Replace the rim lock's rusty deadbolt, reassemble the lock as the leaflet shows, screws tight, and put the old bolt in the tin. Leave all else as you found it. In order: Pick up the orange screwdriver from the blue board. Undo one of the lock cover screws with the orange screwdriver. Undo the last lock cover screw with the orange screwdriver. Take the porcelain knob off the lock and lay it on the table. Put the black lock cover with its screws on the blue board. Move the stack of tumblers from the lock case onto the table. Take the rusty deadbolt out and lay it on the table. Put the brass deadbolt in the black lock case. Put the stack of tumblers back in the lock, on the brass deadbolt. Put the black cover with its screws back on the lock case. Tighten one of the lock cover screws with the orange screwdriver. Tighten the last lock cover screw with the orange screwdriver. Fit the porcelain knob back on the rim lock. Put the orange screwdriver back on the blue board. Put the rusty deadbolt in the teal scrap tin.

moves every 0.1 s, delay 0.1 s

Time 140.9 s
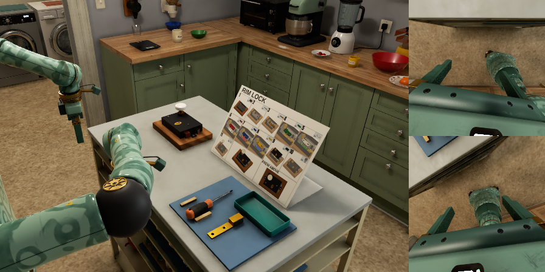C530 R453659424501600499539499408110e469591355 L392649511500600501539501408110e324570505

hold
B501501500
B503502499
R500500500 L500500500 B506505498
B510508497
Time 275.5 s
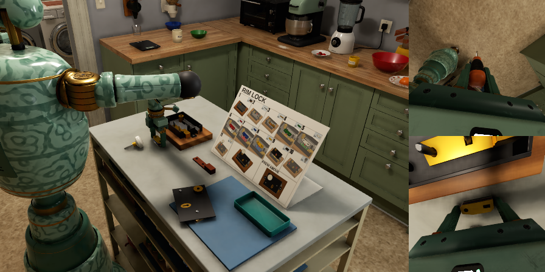C530 R452694566500600500558500419079e487604513 L275629648500600500534500594028e241582585

R500505500
R500504499
R500500500
R500500499
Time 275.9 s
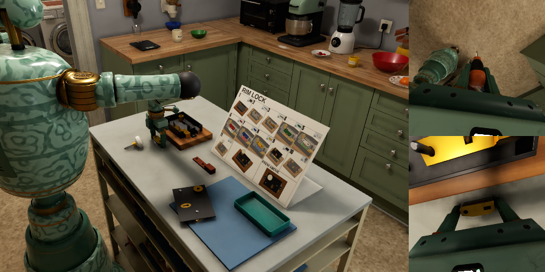C530 R452695566500600500558500419079e487605514 L275629648500600500534500594028e241582585

hold
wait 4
R500499499500500501500
R500499499500500501460
R500499499500500501460
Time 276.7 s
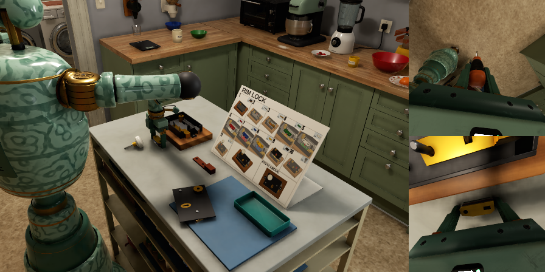C530 R452695566499600500558501419079e487605513 L275629648500600500534500594028e241582585

R500500500500500500460
R500500500500500500490
R500500500500500500490
R500500500500500500490
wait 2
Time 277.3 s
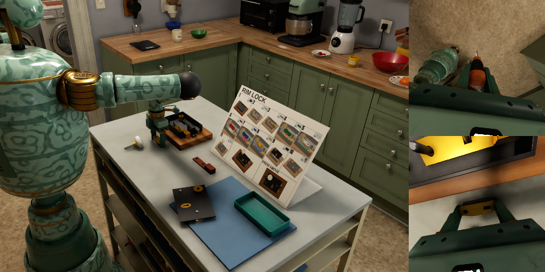C530 R452695566499600500558501419069e487605513 L275629648500600500534500594028e241582585

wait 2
R500494500
R501487500
R503478501
R506469504
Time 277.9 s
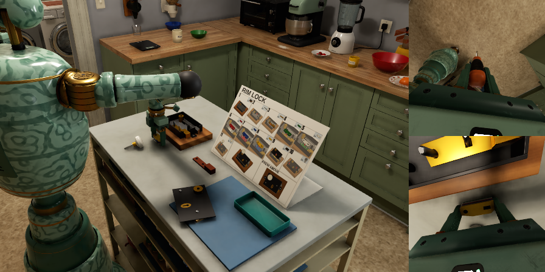C530 R452690566499600500558501419069e488603512 L275629648500600500534500594028e241582585

R512462510
R519460516
R527466522
R532477525
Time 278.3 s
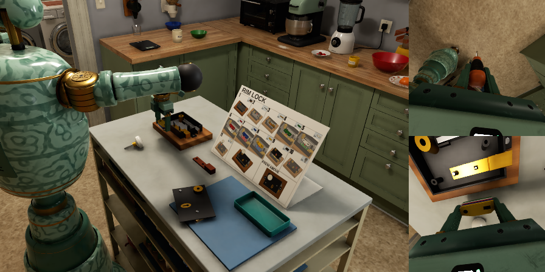C530 R461674573499600500558501419069e488595510 L275629648500600500534500594028e241582585

R530495523
R524511518500499499500
R514516511
R505512504
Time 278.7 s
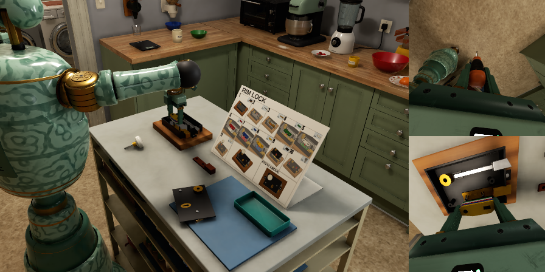C530 R471677581499600499559500419069e486596516 L275629648500600500534500594028e241582585

R501506500
hold
hold
hold
R500500500
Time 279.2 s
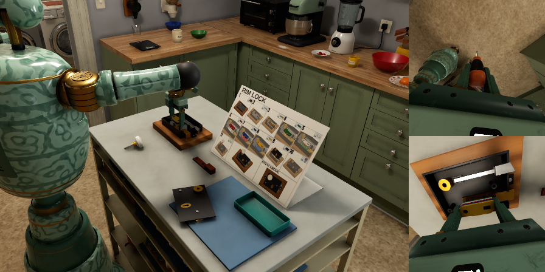C530 R471678581499600499559500419069e486597516 L275629648500600500534500594028e241582585

hold
R500500500
R500502500
R500504500
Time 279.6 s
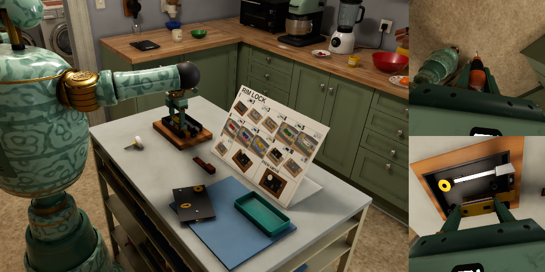C530 R471679582499600499559500419069e486598516 L275629648500600500534500594028e241582585

R500505500
R500505500
R500504499
R500504499
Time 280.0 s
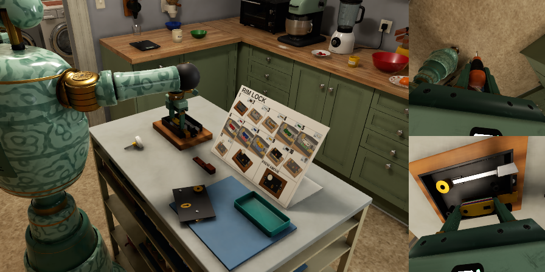C530 R471682582499600499559500419069e486599517 L275629648500600500534500594028e241582585

R500504500
R500505500
R500505499
R500504499
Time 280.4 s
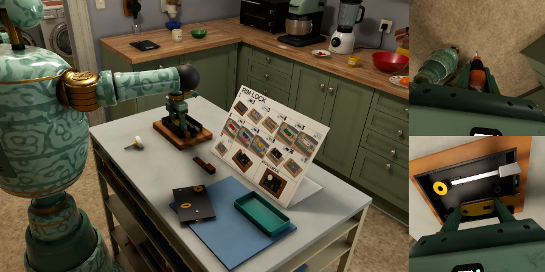C530 R471684582499600499559500419069e486600517 L275629648500600500534500594028e241582585

R500504500
R500504500
R500499499
hold
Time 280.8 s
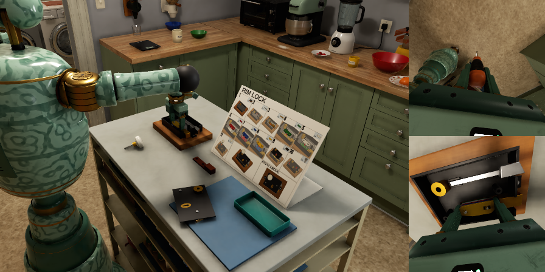C530 R471685582499600500559500419069e486601517 L275629648500600500534500594028e241582585

hold
hold
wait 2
R500500500500500500510
hold
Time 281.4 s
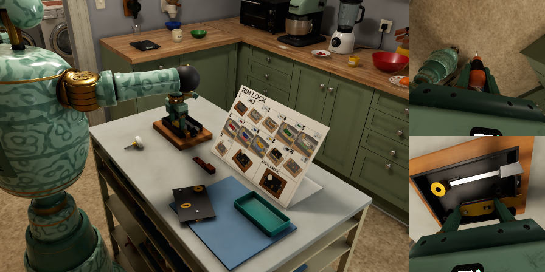C530 R471685582499600500559500419071e486601517 L275629648500600500534500594028e241582585

hold
hold
hold
R501500498500501500493
hold
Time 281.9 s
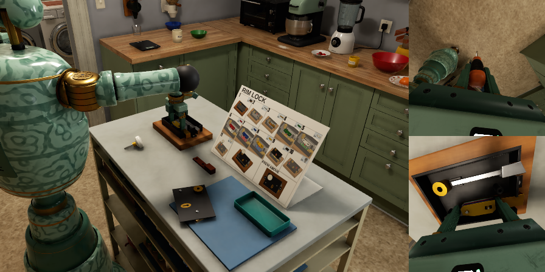C530 R471685582499600500559500419071e486601518 L275629648500600500534500594028e241582585

hold
hold
R500494499
R500488499
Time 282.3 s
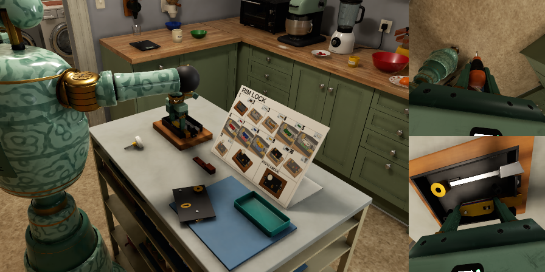C530 R471685582499600500558500419071e486600517 L275629648500600500534500594028e241582585

R500484500
R500481498
R502479489500501500500
R506479477500504500475
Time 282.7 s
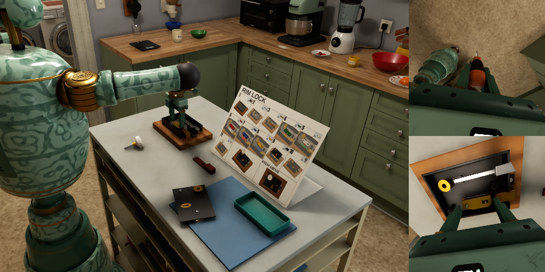C530 R472677580499600500558500418071e487597514 L275629648500600500534500594028e241582585

R510483461500507500500
R512488449499510500500
R514492444499511500500
R514495443499512500500
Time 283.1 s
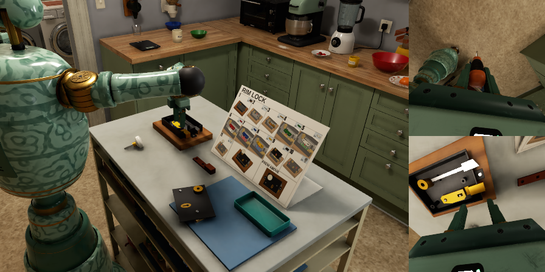C530 R477671560500600500546501411046e491595492 L275629648500600500534500594028e241582585

R513498442499512500500
R514500442499512500500
R514501442499512500500
R513503442499513500500
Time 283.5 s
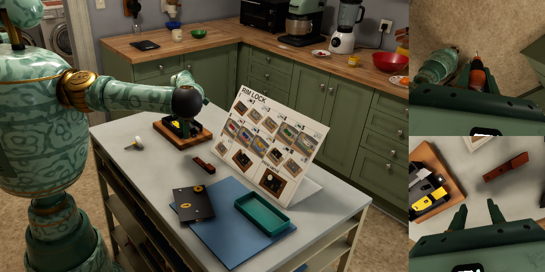C530 R483670535499600501530501404046e486602464 L275629648500600500534500594028e241582585

R513504443499513500500
R514505443499512500500e468518449
R514507443499512500500e464517452
R514508443499512499500e462510456
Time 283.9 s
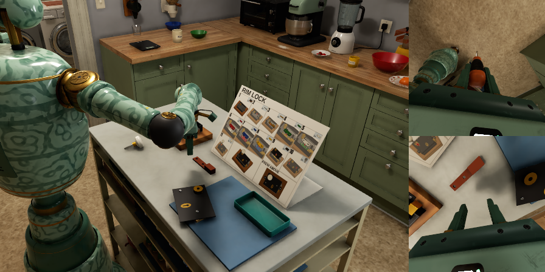C530 R488672511499600501511501401046e472610440 L275629648500600500534500594028e241582585

R514510443499512499500e462506463
R513513444499512500500e463504468
R512516451499512500500e470505478
R510517460499511500500e476505484
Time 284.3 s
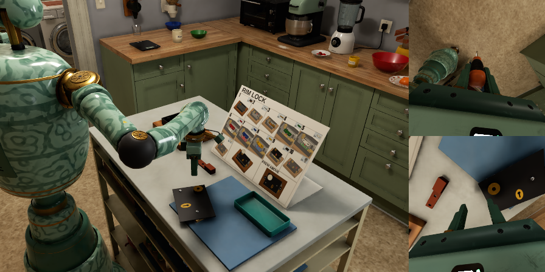C530 R494678488499600501493501400046e457613426 L275629648500600500534500594028e241583585

R506516475499508500500e486505492
R503513487499506499500
R502507495
hold
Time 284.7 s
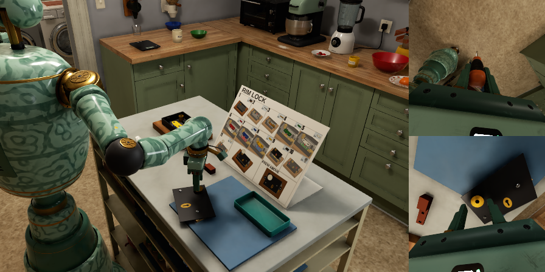C530 R495684481500600500484500401046e453615424 L275629648500600500534500594028e241582585

hold
hold
R500501500
R501504500
R501509500
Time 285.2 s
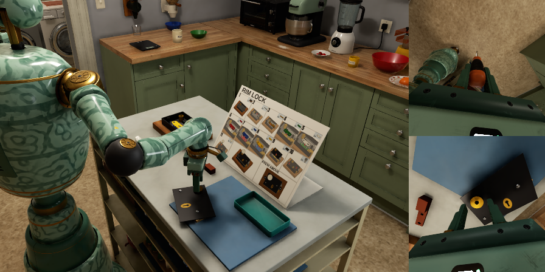C530 R495684481500600500484500401046e453615424 L275629648500600500534500594028e241582585

R500512500
R500511499
R500508499
R500504500
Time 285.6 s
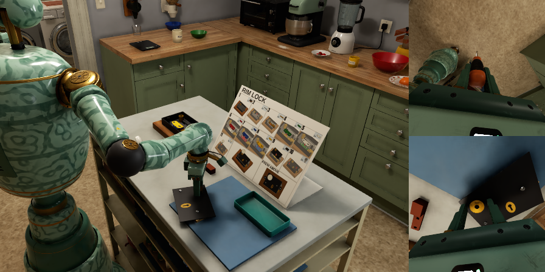C530 R495689480500600500484500401046e453616425 L275629648500600500534500594028e241582585

hold
R500500500
R500500500500500500460
R500500500500500500460
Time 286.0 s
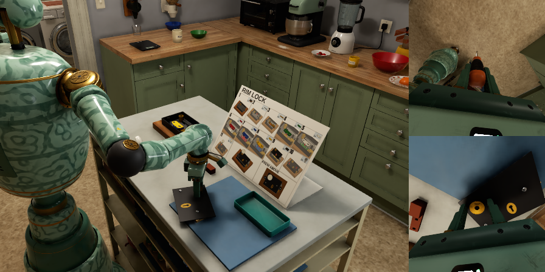C530 R496690481500600500484500401029e453616425 L275629648500600500534500594028e241582585

R500500500500500500471
hold
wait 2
R500494500
R499487501
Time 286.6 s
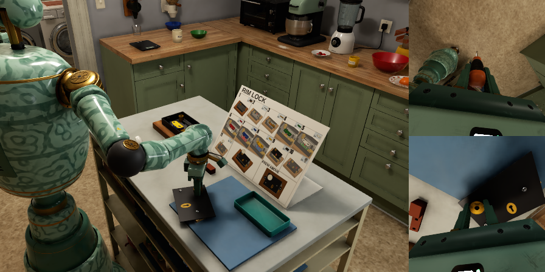C530 R496689481500600500484500401029e453616425 L275629648500600500534500594028e241582585

R498481509
R496477521500498501500
R494477535500497501500
R492480545499496500500e530497522
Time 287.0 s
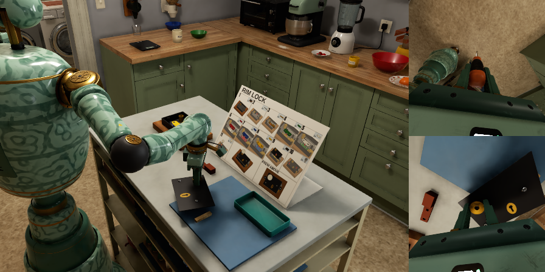C530 R494680489500600501486501401029e459612428 L275629648500600500534500594028e241582585

R491484551499495500500e534499528
R490486553500495500500e536495534
R491487552500495500500e536490539
R491489552500494500500e535487545
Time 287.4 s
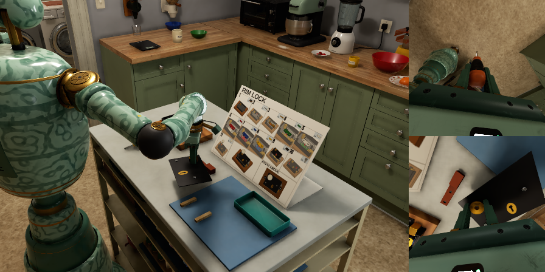C530 R490674512500600500493500400029e474610442 L275629648500600500534500594028e241582585

R491490554500494500500e533483549
R490491554500495500500
R490491554500495500500
R491492553500495500500
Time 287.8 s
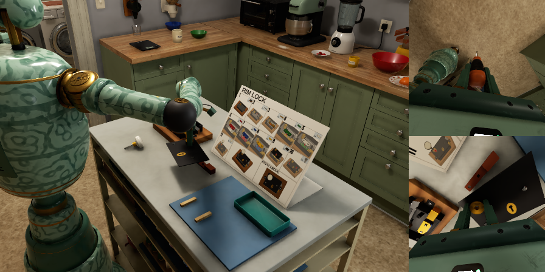C530 R486671536500600500501500400029e487602465 L275629648500600500534500594028e241582585

R491494554500495500500
R490494554500495500500
R490495554501495500500
R491496553501494500500
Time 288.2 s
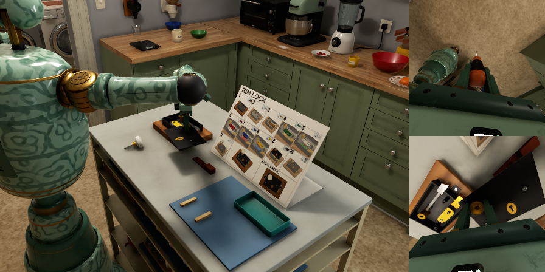C530 R482669559500600500508500400029e491595490 L275629648500600500534500594028e241582585

R491497553500494500500
R491498553500495500500
R491500554501495500500
R491502553501495500500
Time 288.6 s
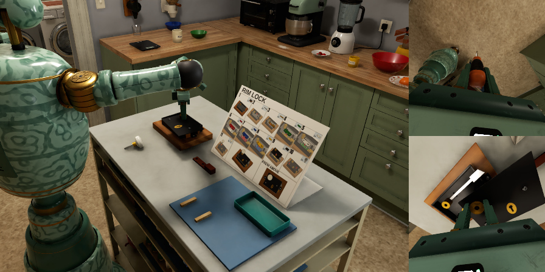C530 R478670583500600500517500401029e487594514 L275629648500600500534500594028e241582585

R492506546500496500500
R494508538500496500500
R497509525501496500500
R499508512
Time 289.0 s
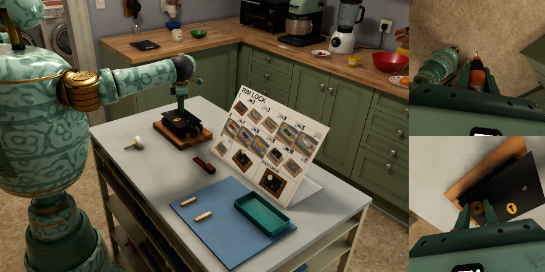C530 R475674600500600500523500403029e479597531 L275629648500600500534500594028e241582585

R501505503
hold
hold
R500498499499500499500
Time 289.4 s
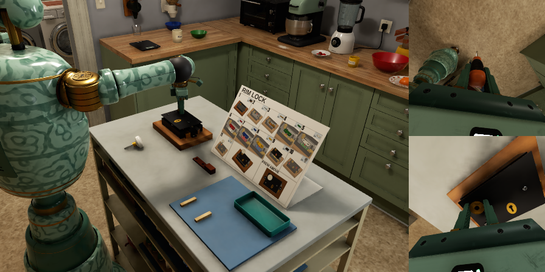C530 R475675601500600501523501403029e479598531 L275629648500600500534500594028e241582585

hold
R500498499499500500500
hold
hold
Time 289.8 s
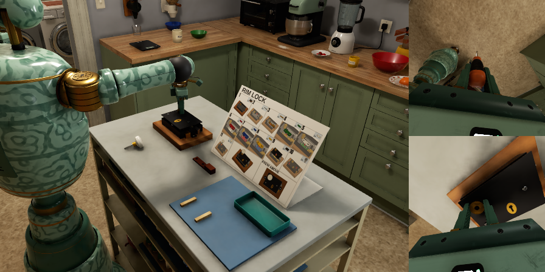C530 R475675601500600501523500403029e479598532 L275629648500600500534500594028e241582585

R500500499499500499500
R500501499
hold
R500499499499500500500
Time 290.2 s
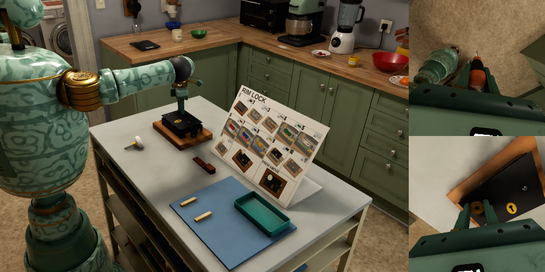C530 R475676601501600500523500403029e478598532 L275629648500600500534500594028e241582585

hold
R499498499
hold
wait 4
R499500499499501500500
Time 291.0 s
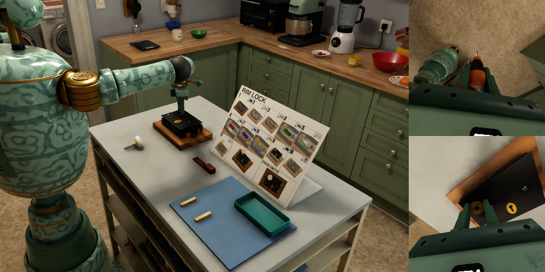C530 R475676601501600500523500403029e478598532 L275629648500600500534500594028e241582585

R499503498
hold
R500499499
hold
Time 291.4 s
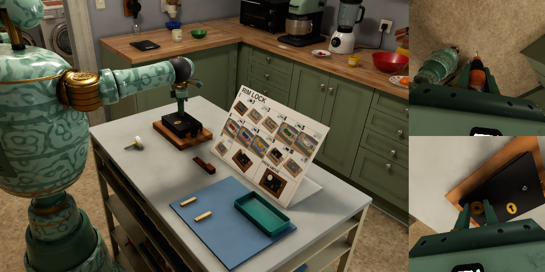C530 R475677601501600499522499403029e478599532 L275629648500600500534500594028e241582585

hold
hold
R500499499
R500500499
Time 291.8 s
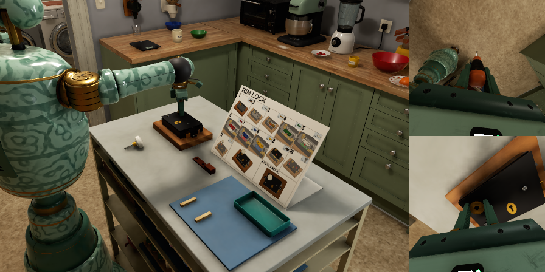C530 R475678601501600499522499403029e478599533 L275629648500600500534500594028e241582585

R500502499
R500503499
R500503499
hold
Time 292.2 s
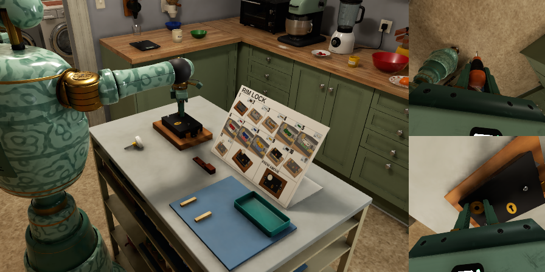C530 R475679601501600499522499403029e478600533 L275629648500600500534500594028e241582585

R500498500
hold
hold
hold
